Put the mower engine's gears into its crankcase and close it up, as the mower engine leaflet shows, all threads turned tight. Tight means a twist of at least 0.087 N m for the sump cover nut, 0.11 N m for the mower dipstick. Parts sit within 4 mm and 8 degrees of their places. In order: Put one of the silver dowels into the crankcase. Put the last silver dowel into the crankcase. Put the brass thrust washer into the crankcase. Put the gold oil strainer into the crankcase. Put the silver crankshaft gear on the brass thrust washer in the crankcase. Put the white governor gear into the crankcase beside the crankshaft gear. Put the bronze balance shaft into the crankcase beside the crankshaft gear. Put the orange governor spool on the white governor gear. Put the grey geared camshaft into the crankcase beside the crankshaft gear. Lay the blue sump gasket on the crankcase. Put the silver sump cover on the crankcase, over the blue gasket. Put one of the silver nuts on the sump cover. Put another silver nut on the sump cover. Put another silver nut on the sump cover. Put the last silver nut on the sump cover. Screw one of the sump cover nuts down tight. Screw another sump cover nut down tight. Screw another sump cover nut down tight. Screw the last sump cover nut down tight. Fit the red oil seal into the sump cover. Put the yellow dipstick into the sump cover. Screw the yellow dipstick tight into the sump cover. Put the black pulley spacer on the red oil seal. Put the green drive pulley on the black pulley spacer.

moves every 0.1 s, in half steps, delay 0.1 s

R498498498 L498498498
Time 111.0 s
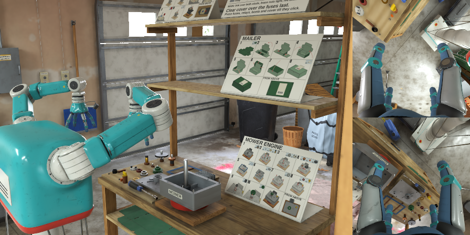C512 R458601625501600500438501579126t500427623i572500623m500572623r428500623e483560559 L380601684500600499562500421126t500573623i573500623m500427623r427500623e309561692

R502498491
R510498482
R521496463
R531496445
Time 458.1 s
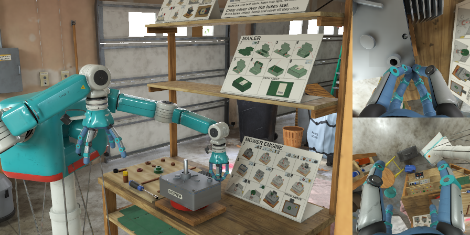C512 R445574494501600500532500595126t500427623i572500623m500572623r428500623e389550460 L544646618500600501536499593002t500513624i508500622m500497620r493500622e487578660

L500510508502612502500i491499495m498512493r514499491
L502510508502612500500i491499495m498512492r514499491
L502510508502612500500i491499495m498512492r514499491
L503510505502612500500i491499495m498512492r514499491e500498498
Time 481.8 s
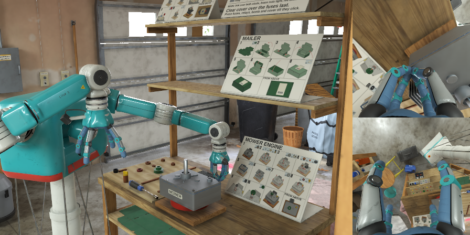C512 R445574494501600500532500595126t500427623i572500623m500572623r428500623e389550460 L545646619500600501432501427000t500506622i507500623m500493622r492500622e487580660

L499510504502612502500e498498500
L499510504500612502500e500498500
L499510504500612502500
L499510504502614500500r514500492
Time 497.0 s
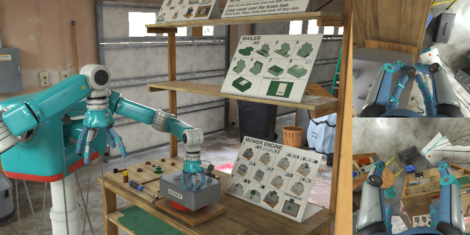C512 R445574494500600500532500595126t500427623i572500623m500572623r428500623e389550460 L515646594499600501507501400023t500518623i518500623m500482623r482500623e484589659

L502494498t500494500i495500500m500506500r505500500
Lt500494500i495500500m500506500r505500500
Lt500494500i495500500m500506500r505500500
L498498502500508498500t500494500i495500500m500501499r505500500
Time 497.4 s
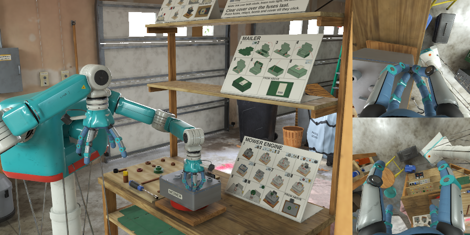C512 R445574494500600500532500595126t500427623i572500623m500572623r428500623e389550460 L516645594499600501507501400009t500511624i513500623m500488624r487500623e484588658

L498500502500546498500t500499499i495500500r501500500
L498502500500588500500i495500500
L498504502500606500500i494500500
L498504502500610500500t500495498i496500497m500506497r507500497e504486501
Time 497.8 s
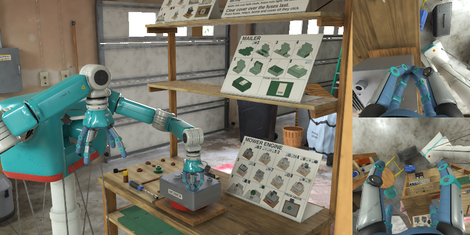C512 R445574494500600500532500595126t500427623i572500623m500572623r428500623e389550460 L516645593499600500473500404007t500509624i509500624m500488624r489500624e484587658

L498504502502612500500t500490496i490500493m500512494r514500493
L499502504502612500500t500486494i484500489m500517491r520500489
L499502504500610500500t500486493i484500490r520500488
L501502504500610500500r520500488
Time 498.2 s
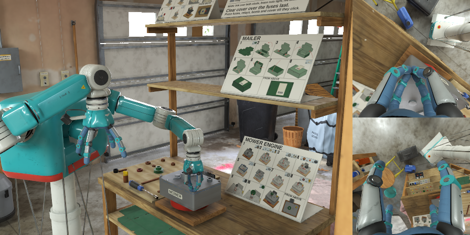C512 R445574494500600500532500595126t500427623i572500623m500572623r428500623e389550460 L515646593499600501411499455005t500508624i507500623m500490623r489500624e485585658

L501502506500612500500t500487492i486500491r519500489e504488501
L501506504500612500500t500489494i489500494m500511494r513500493
L502508502500610500500t500490494i488500492m500512493r514500492
L502508502500610500500t500490494i487500491m500513492r515500491
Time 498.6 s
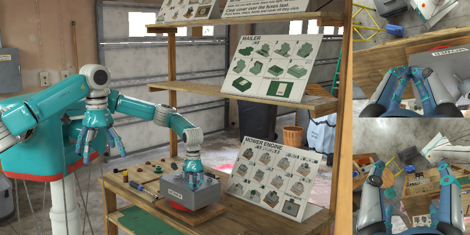C512 R445574494501600500532500595126t500427623i572500623m500572623r428500623e389550460 L515645594499600500407499536000t500505623i506500622m500492622r492500622e486582659

L500508500500612498500t500489493i486500491m500514492
L500508500500610498500e502492500
L500508500500612500500e502490498
L502508500500612500500e501494496
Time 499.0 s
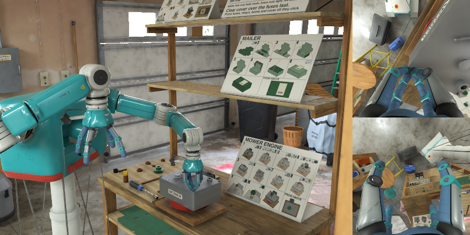C512 R445574494501600500532500595126t500427623i572500623m500572623r428500623e389550460 L515645594499600500463500593000t500505622i506500622m500493622r492500622e487580659

L502508500500612500500
L502508500500610500500
L502508500500610498500
L500510500500610498500
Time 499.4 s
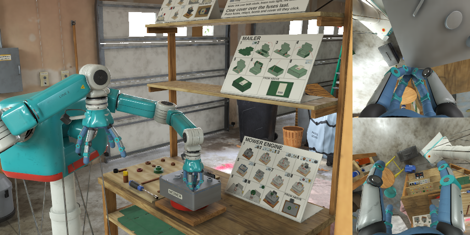C512 R445574494501600500532500595126t500427623i572500623m500572623r428500623e389550460 L515645594499600500544500590000t500505622i506500622m500493622r493500622e487578659

L500510498500612500500
L500510498500612500500e501494496
L500510498500612500500
L500510498500612500500
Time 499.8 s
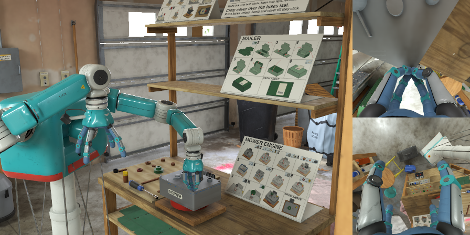C512 R445574494501600499532500595126t500427623i572500623m500572623r428500623e389550460 L515645594499600500596501528000t500505622i506500622m500493622r493500622e487577659

L500510498500612500500
L500510498500612500500
L500510498500612500500
L498510498500604500500e500496498
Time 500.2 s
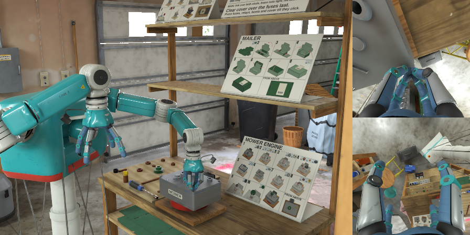C512 R445574494501600500532500595126t500427623i572500623m500572623r428500623e389550460 L516645594499600501585501448000t500505622i506500622m500493622r493500622e487576658

L498510498500566500500
hold
hold
hold
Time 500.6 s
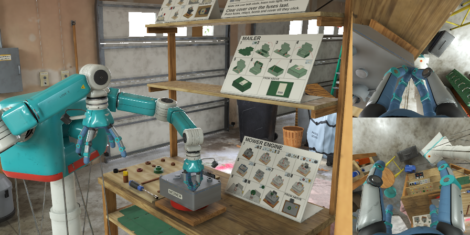C512 R445574494501600500532500595126t500427623i572500623m500572623r428500623e389550460 L516645594500600501550501413000t500505622i506500622m500493622r493500622e488575658

Lt500492495i488500493m500512493r513500492
Lt500500498i497500497m500504497r504500497
Lt500509500i507500500m500494500r494500500
Lt500512501i511500501m500491501r491500501
Li510500502m500490502
L498504500i508500502m500490503r493500501
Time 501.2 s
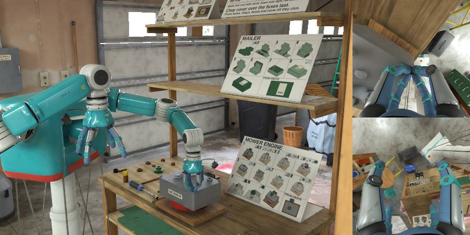C512 R445574494500600500532500595126t500427623i572500623m500572623r428500623e389550460 L515646594499600501550501413011t500513622i512500622m500488621r487500622e488575658

Lm500495502r497500501
hold
L498494502500476500500m500497501
L498488502500430500500i502500501m500497501
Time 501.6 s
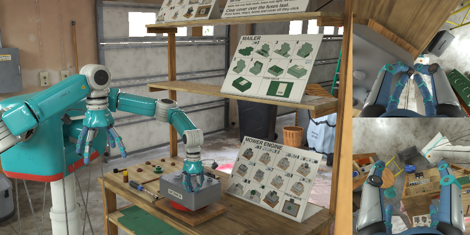C512 R445574494500600500532500595126t500427623i572500623m500572623r428500623e389550460 L515646594499600501552501414020t500517623i517500623m500483623r483500623e487575658

L500484500500400500500i500500501m500499501
L498488500500390500500m500501500
L498496500500388500500i499500500m500502500e500502500
L498498500500390500500
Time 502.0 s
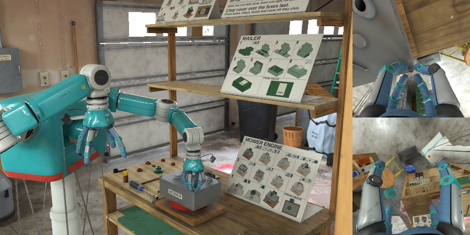C512 R445574494500600500532500595126t500427623i572500623m500572623r428500623e389550460 L515644594499600501596501472022t500517623i518500624m500482624r483500623e487576658

L498496500500390500500
L498498500500390500500
L498498500500388500500e500502500
L498496500500388500500
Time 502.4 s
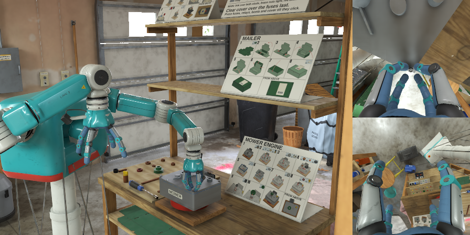C512 R445574494500600500532500595126t500427623i572500623m500572623r428500623e389550460 L516645594499600501585501552021t500517623i517500623m500483623r483500623e487577659

L498496500500390500500
L498498500500388500500
L498498500500388500500
L498498500500390500500e498504500
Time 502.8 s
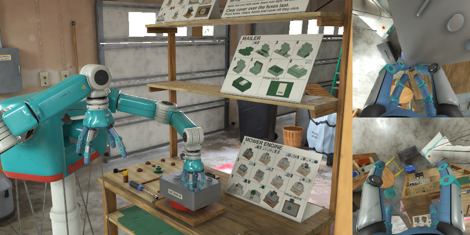C512 R445574494500600500532500595126t500427623i572500623m500572623r428500623e389550460 L516644594499600500518500598021t500517623i517500623m500483623r483500623e487578659

L498498500500388500500
L498496500500388500500
L498498502500390500500
L498496500500390500500
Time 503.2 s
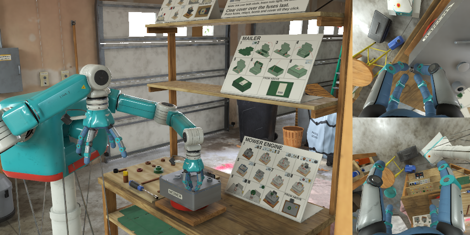C512 R445574494500600500532500595126t500427623i572500623m500572623r428500623e389550460 L516645594499600501439499579021t500517623i517500623m500483623r483500623e487580659

L498498500500388500500e500504498
L498498500500388500500
L498496502500390500500
L498496502500388500500
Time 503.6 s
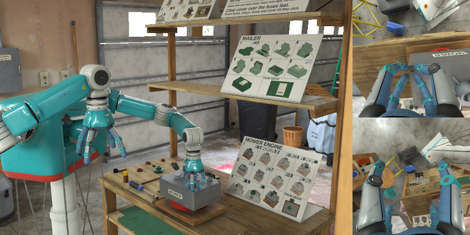C512 R445574494500600500532500595126t500427623i572500623m500572623r428500623e389550460 L516645594499600501400499507021t500517623i517500623m500483623r483500623e486581659

L498496500500388500500
L498498500500388500500e498506500
L498498500500388500500
L500496500500390500500
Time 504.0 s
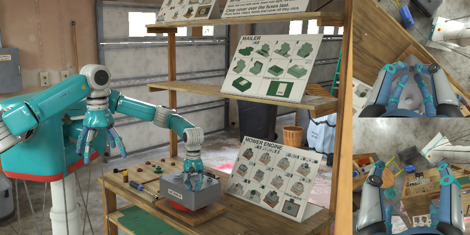C512 R445574494500600500532500595126t500427623i572500623m500572623r428500623e389550460 L516645594499600501428500430021t500517623i517500623m500483623r483500623e486584659

L498500500500390500500
L498504500500390498500
L498504500500414498500
L498500500500458500500
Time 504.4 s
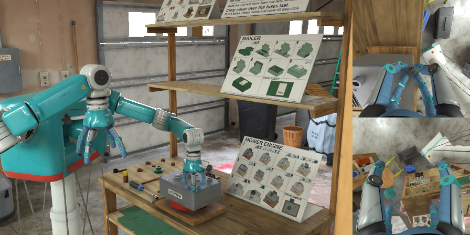C512 R445574494500600500532500595126t500427623i572500623m500572623r428500623e389550460 L516646594499600501501501400021t500517623i517500623m500483623r483500623e485587658

hold
hold
Lt500496500i495500500m500505500r505500500
Lt500495500i494500500m500506500
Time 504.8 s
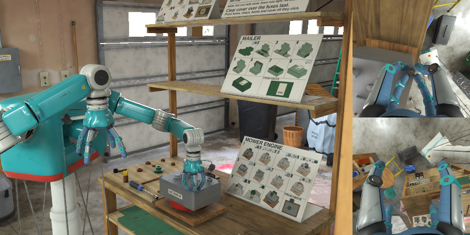C512 R445574494500600500532500595126t500427623i572500623m500572623r428500623e389550460 L516646594499600501512501401020t500517623i517500623m500483623r483500623e484588658

Lt500495500r506500500
Lt500495500i494500499m500506499r506500499
Lt500495500i494500499m500506499r506500499
Lt500495500i494500500m500506500r501500500
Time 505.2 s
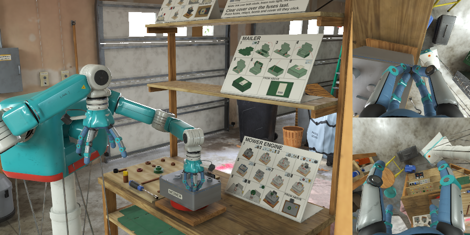C512 R445574494500600500532500595126t500427623i572500623m500572623r428500623e389550460 L516646594499600501511501401009t500511623i511500623m500489624r488500624e484588658

Lt500495500i499500500m500501500
Lt500497498i495500497m500506497r507500497
Lt500494496i489500493m500513492r514500493
Lt500493494i487500492m500515491r516500491
L498500500500506500500t500496497i494500496m500510494r510500495
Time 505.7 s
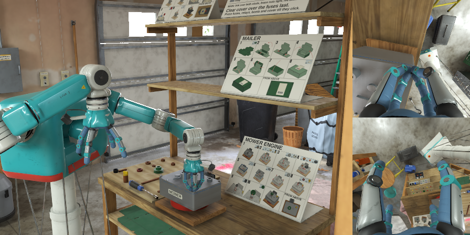C512 R445574494500600500532500595126t500427623i572500623m500572623r428500623e389550460 L516645594499600501511501401004t500508623i508500623m500490624r490500624e484588658

L498504500500546500500t500495498i492500496m500508496r508500496e503492504
L498506500498588500500t500495498m500509495r510500495
L498508502500608500500t500493497i490500495m500511494r511500494
L498510502500612500500t500493496i488500494m500512493r512500493
